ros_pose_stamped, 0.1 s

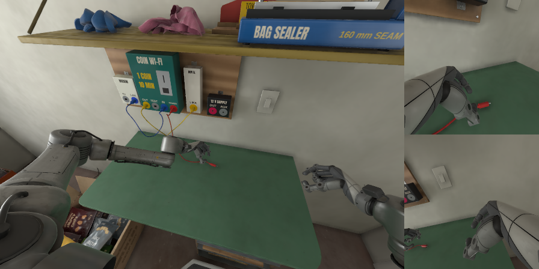R 481 -270 211, 25 70 -67, 94 -33 0, 14, tips 16 29 122, 18 72 124, 7 47 80, -11 44 71. L 622 101 44, -14 -63 -77, -98 21 0, 14, tips 16 -29 122, 18 -72 123, 7 -47 80, -11 -43 71. Base. Head 13 42. Camera 136 18 665, 72 17 -67, 23 -97 0
right_pose: {position: {x: 0.4814, y: -0.2702, z: 0.2107}, orientation: {x: -0.745, y: -0.528, z: -0.333, w: 0.236}}
right_gripper: {position: 0.0143}
right_thumb: {thumb_x: 0.0161, thumb_y: 0.0290, thumb_z: 0.1221}
right_index: {index_x: 0.0175, index_y: 0.0721, index_z: 0.1241}
right_middle: {middle_x: 0.0071, middle_y: 0.0469, middle_z: 0.0796}
right_ring: {ring_x: -0.0108, ring_y: 0.0436, ring_z: 0.0711}
left_pose: {position: {x: 0.6221, y: 0.1006, z: 0.0435}, orientation: {x: 0.593, y: -0.730, z: 0.212, w: 0.266}}
left_gripper: {position: 0.0145}
left_thumb: {thumb_x: 0.0162, thumb_y: -0.0291, thumb_z: 0.1218}
left_index: {index_x: 0.0181, index_y: -0.0723, index_z: 0.1231}
left_middle: {middle_x: 0.0071, middle_y: -0.0471, middle_z: 0.0798}
left_ring: {ring_x: -0.0106, ring_y: -0.0435, ring_z: 0.0710}
base: {forward: 0.0000, left: 0.0000, turn_left: 0.000}
head: {pan: 0.227, tilt: 0.734}

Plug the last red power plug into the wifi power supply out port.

right_pose: {position: {x: 0.4815, y: -0.2703, z: 0.2106}, orientation: {x: -0.745, y: -0.528, z: -0.333, w: 0.236}}
right_gripper: {position: 0.0147}
right_thumb: {thumb_x: 0.0164, thumb_y: 0.0291, thumb_z: 0.1222}
right_index: {index_x: 0.0174, index_y: 0.0719, index_z: 0.1240}
right_middle: {middle_x: 0.0071, middle_y: 0.0474, middle_z: 0.0793}
right_ring: {ring_x: -0.0109, ring_y: 0.0438, ring_z: 0.0706}
left_pose: {position: {x: 0.6179, y: 0.0823, z: 0.0287}, orientation: {x: 0.592, y: -0.729, z: 0.216, w: 0.267}}
left_gripper: {position: 0.0149}
left_thumb: {thumb_x: 0.0165, thumb_y: -0.0291, thumb_z: 0.1218}
left_index: {index_x: 0.0176, index_y: -0.0732, index_z: 0.1231}
left_middle: {middle_x: 0.0071, middle_y: -0.0472, middle_z: 0.0799}
left_ring: {ring_x: -0.0106, ring_y: -0.0435, ring_z: 0.0711}
base: {forward: 0.0001, left: 0.0000, turn_left: 0.000}
head: {pan: 0.226, tilt: 0.734}
